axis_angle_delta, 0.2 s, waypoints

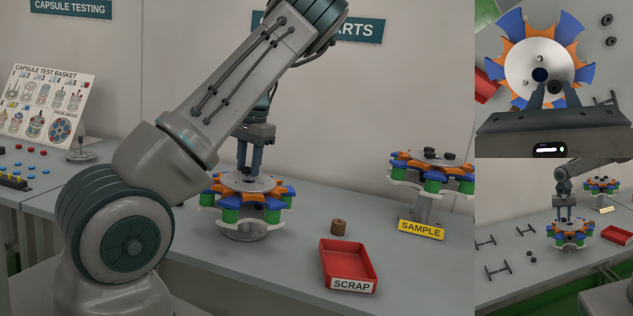R 589 112 153, 0 1 -100, 24 97 1, 36. Base. Camera -242 -330 476, 83 47 -30, 52 -85 8

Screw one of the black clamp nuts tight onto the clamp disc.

position: 0.0 0.0 0.0; rotation: -0.16 -0.07 0.98 0.1; gripper: 0.0
base: 0.0 0.0 0.0
